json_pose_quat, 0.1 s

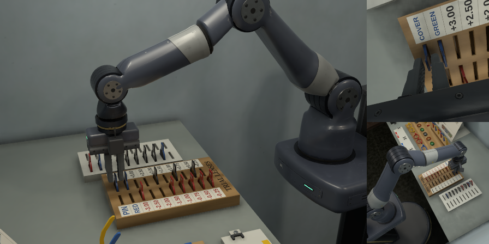R 644 -36 62, 0 0 -100, -100 9 0, 13. Camera 872 857 609, -37 -83 -41, -91 41 0
{"arm": {"position": [0.644, -0.036, 0.062], "rotation": [0.001, 0.673, -0.740, 0.001], "gripper": 0.013}}

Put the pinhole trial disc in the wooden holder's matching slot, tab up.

{"arm": {"position": [0.644, -0.035, 0.067]}}
